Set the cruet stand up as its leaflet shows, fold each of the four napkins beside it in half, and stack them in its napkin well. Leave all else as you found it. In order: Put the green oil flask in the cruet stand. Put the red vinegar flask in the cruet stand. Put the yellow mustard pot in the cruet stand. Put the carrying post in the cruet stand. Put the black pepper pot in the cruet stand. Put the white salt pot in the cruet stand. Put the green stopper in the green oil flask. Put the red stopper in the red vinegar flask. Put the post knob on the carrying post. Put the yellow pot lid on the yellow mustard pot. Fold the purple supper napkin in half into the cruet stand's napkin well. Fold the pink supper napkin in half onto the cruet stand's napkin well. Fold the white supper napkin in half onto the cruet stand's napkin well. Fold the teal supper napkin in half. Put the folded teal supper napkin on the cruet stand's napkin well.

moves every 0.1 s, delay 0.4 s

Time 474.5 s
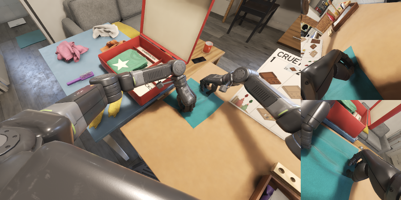C557 R578648364498600499440500580015t516538622i521561624m505576625r487565622l473567609e605583272 L540648338503600501441501581000t517454619i520440624m504439624r487440622l473438609e460591325 E520554

Rt500502500i500497500m500498501l500499500 Lr500502500
Rt501513495i500493498m500497500 Lm500502500
Ri500494499m500497500r500499500l500499500 Lt500497499i500503499m500502500r500502500l500502500
R500499498m500497499r500499500l500499500 Lt499501501i500501500m500501501r500502500
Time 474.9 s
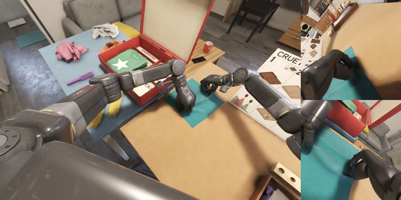C557 R578648364498600499440500580010t516541622i521560624m504573624r487565622l473567609e605583272 L540648338503600501441501581000t517455620i520443623m504441624r487442622l473440609e460591325 E520554

R500498499t500498501i499500500m500496500 Lt499503501
R500496499t499486504i500507501m500497501r500503500l500503500 L499498499t499505502i500500501m500499501l500501500
R499494499t499480504i500510501r500504500l500504500 L499497499i500499501r500501500l500501500
R499493499t499483504 L499496500t500504501
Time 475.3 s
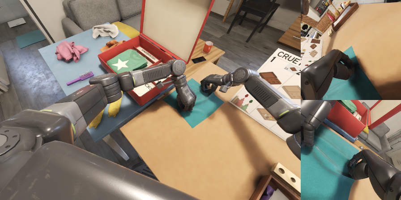C557 R578648364498600499440500580002t516547620i521557624m505571624r487564622l473566609e605583271 L540648337503600501441501581000t516455621i521444624m504443624r487444622l473443609e460591325 E520554

R499492500t500488502i500507501m499502500r500504500l500504500 L499496500t500505501i500497500m500498500r500497500l500497500
R499492500 L499496500t500507501i500496500m500497500r500494500l500493500
R499494499t500494500i500505500m500505500r500505500l500505500 L499496499t500511501i500491500m500492500r500491500l500491500
R499495499498500499500t500497500i500502500m500502500r500502500l500502500 L499496499i500492501r500490500l500493500
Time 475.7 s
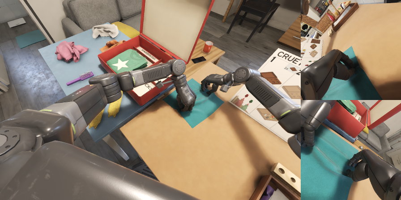C557 R578647363498600499441500580018t515533623i521564625m505567625r487567622l473569610e605583271 L540648337503600501441501581002t515460623i521444625m504443625r487446622l473444609e459591325 E520554

R499496499495501497500t500495500i500505500m500505500r500505500l500505500 L499496499l500493500
R498496498493502495500t500497500i500503500m500502500r500502500l500502500 L499495500
R499498497493502495500t500494500i500506500m500506500r500506500l500506500 L499495500
R500497498493502495500t500497500i500502500m500502500r500502500l500502500 L498496499
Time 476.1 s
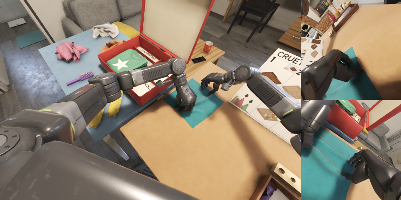C557 R578644363498600498441500580032t515523625i521570625m504571625r487571622l473573610e606582271 L540647337503600501441501581016t515469624i521438625m504437625r487439622l473437609e459590325 E520554

R499499497492502495500t500494500i500506500m500506500r500506500l500506500 L498496499
R499498497492502494500t500498500i500502500m500502500r500502500l500502500 L498496499499500499500
R499499497493502495500t500494500i500506500m500506500r500506500l500506500
R500498498494502496500t500498500i500502500m500502500r500502500l500502499 L498497499
